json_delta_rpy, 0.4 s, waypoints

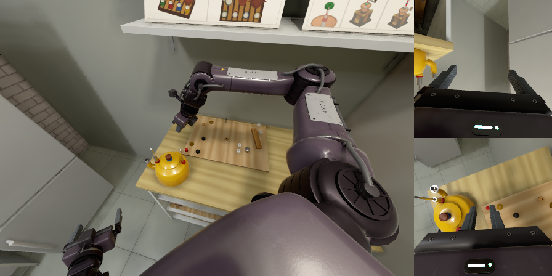R 565 -213 206, 39 19 -90, 44 -90 -1, 27. L 426 202 86, 88 -9 -47, 16 98 9, 110. Base. Head -35 48. Camera 118 -46 648, 55 -38 -74, -57 -82 0

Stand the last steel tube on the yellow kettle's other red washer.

{"right": {"position": {"x": 25.5, "y": -138.7, "z": -54.9}, "rotation": {"roll": -0.1, "pitch": -0.2, "yaw": -8.2}}, "left": {"position": {"x": 0.0, "y": -0.4, "z": 0.0}}, "base": {"forward": -0.1, "left": 0.0, "turn_left": 0.0}, "head": {"pan": 0.1, "tilt": 0.0}}
